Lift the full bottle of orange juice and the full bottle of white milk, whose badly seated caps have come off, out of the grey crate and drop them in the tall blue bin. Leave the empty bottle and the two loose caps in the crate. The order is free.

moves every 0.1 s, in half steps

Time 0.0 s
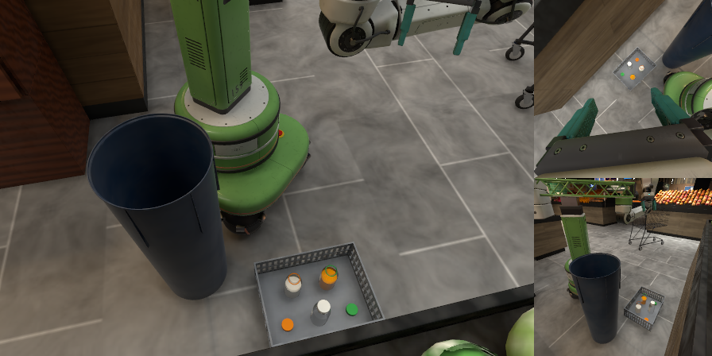C554 R582605405490591461407505536094e641607458

hold
R498506496
R500514491498498501500
R500532482496496502500
R499552471495494503500e504540503
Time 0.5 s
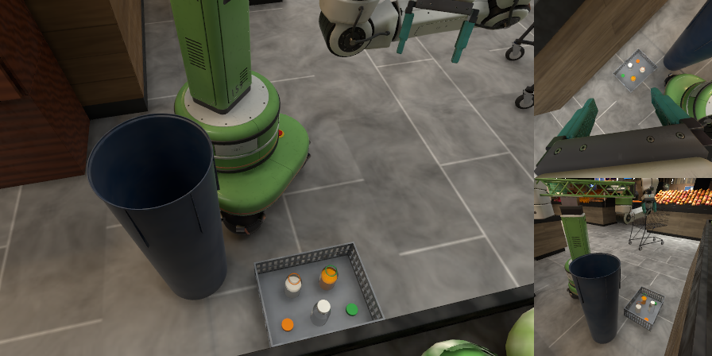C554 R582610402490591459406505534094e642609457

R498574461495492503500e504546516
R499590454494492505500e502560521
R498598452492490506500e499574507
R498602452492490506500e497592495
R498602452494490505500e493594490
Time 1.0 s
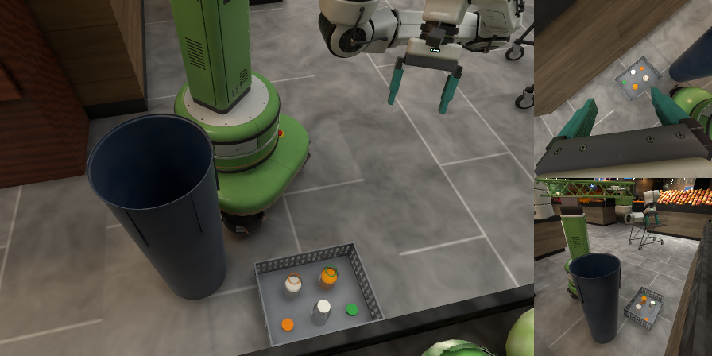C554 R582634390489588453404502526094e642626459

R496604453494490505500e486598491
R495604455494490505500e481600498
R496604457496490505500e477600503
R495604460495490503500
R494608462496490500500
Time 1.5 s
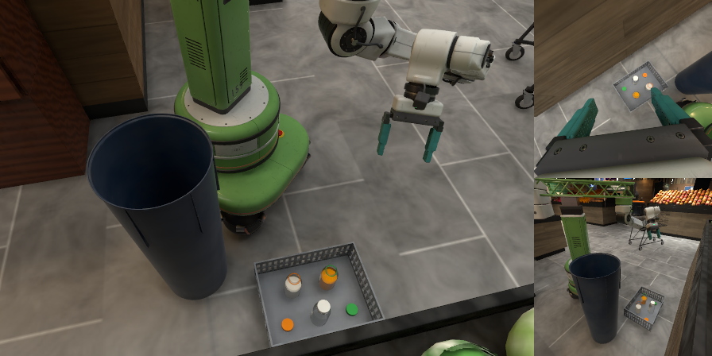C554 R581661378490585448402500518094e637652458

R493608465496490500500e467572528
R493608470496492500500e470554538
R493608472496492500500e470548538
R489610474496492500500e480526531
R487610480498492501500e496500522
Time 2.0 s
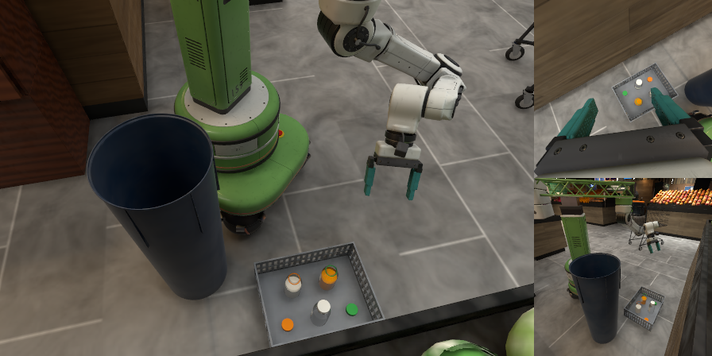C554 R578690371494583445401500511094e629666466

R487612484498494501500e504488512
R486612487498494501500e496504506
R484612490e479530506
R481612494500496500500
R480612497500496500500
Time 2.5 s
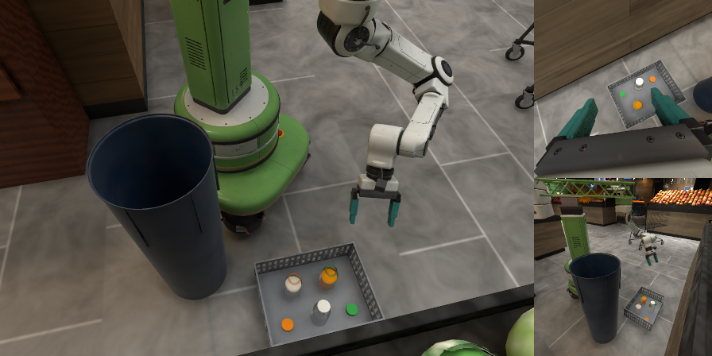C554 R574719367496583444400500506094e626671468

R479610498500496500500e463548508
R479610499500496500500e461548507
R477610503e462544504
R478612505e464540500
R478610505e463538499
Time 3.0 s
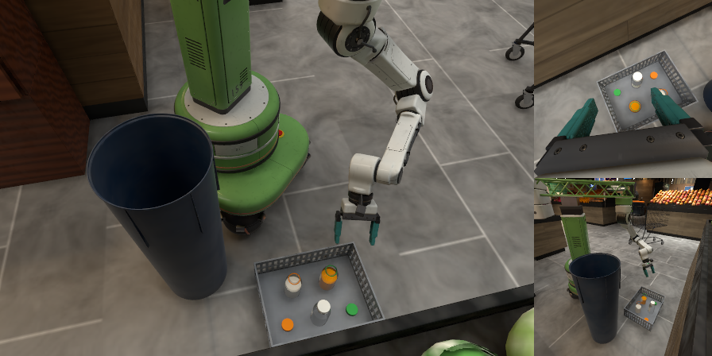C554 R568748367497583444400500504094e616682469

R478610505500498500500e475528481
R479610506e483522471
R481612507e476528474
R481610507502500499500e464536483
R483610506e458538483
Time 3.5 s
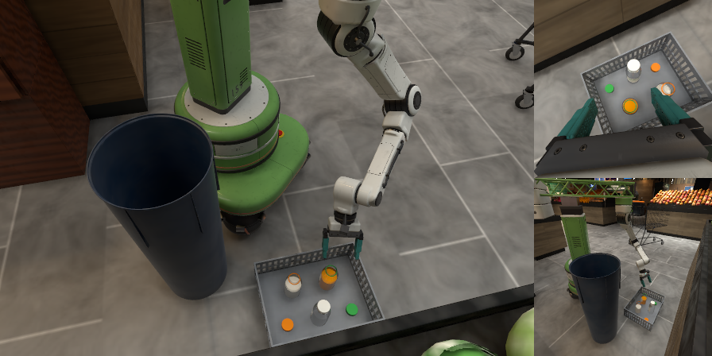C554 R563777369498583444400500503094e609690464

R485602506500502500500e460534483
R489590505e464530483
R493566504e472522485
R496544502e481514489
R498522501e490508494
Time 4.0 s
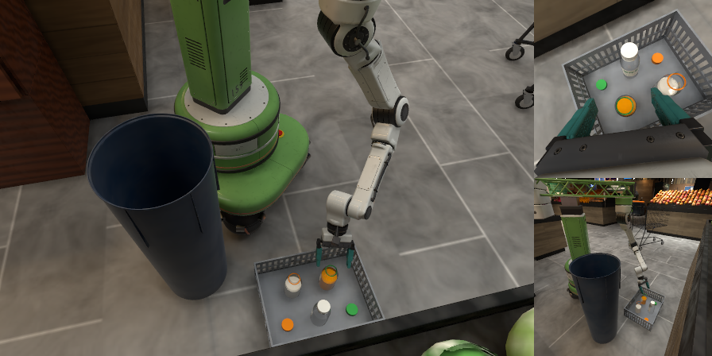C554 R561795369498583444400500504094e601697459

Re496502497
hold
hold
hold
R502510499502502499500
R504526498502504499500
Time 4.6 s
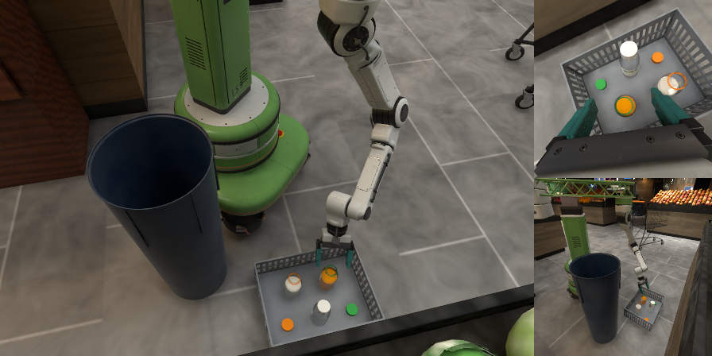C554 R561797369497583444400500505094e600698458

R504550498500506500500
R504568498500506500500e476516467
R504582498500506500500e465522462
R504584498500504500491e457526457
R503574501e457522459
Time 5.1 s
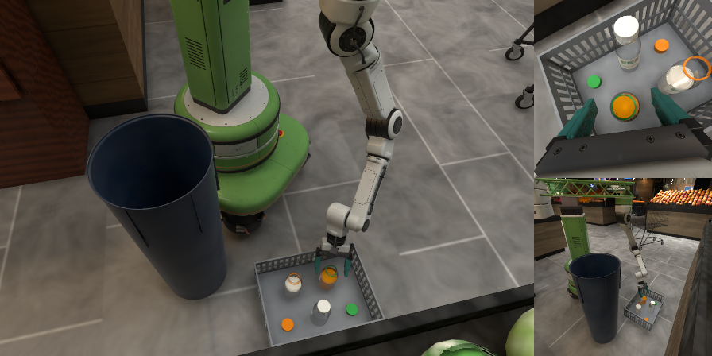C554 R562814369495583445400500509094e594702449

R501558502500500500481e460518466
R498540501e469512475
R500526500e480508483
R500510500e490504494
Re497502499
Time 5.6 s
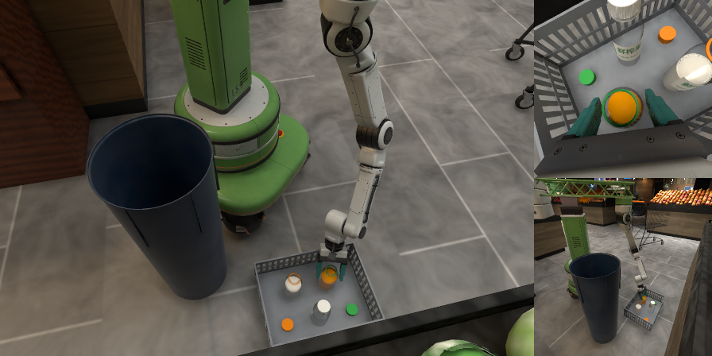C554 R562824369495583445400500510075e587705443

hold
R500500500502500499479
hold
hold
hold
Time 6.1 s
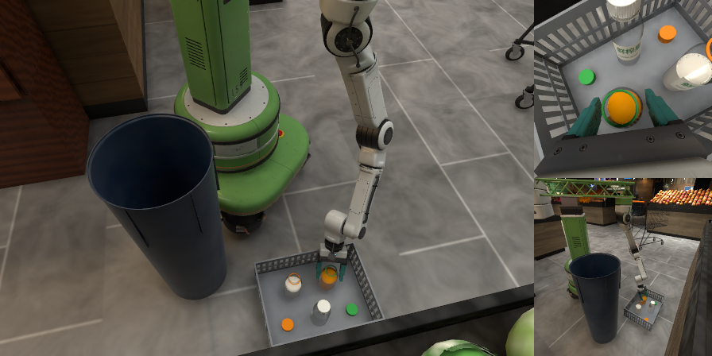C554 R562824369495584445400500509075e587705442

hold
hold
hold
hold
hold
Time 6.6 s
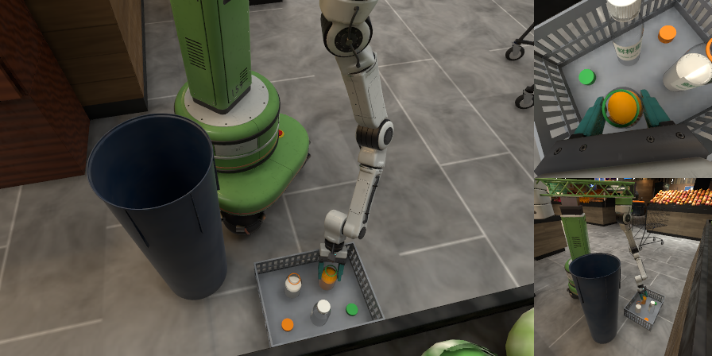C554 R562824369495584445400500509060e587705442

R500500500500500500490
hold
hold
hold
hold
hold
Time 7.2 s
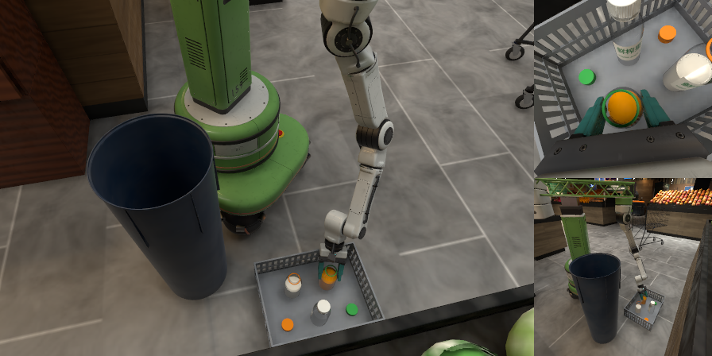C554 R562824369495584445400500509060e587705442

R500488500
R500474500
R499448498e534486532
R495426496498502501500e545478540
R489406492498504501500e555472537
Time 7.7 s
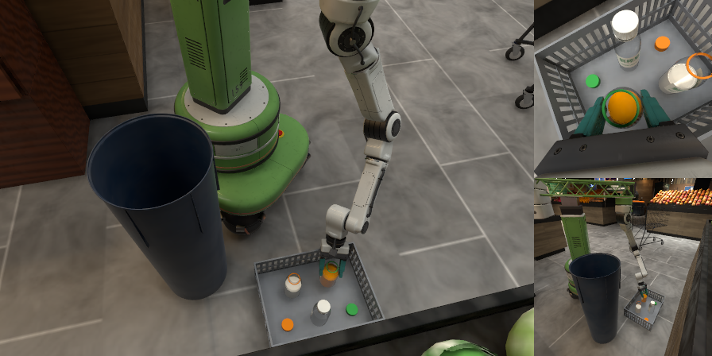C554 R561812368495583445401500510060e593702448

R483394489500506500500e557468527
R476388483500508500500e553468516
R473388478498508501500e545468504
R468390476498510501500e538472494
R464390474500510500500e532476488
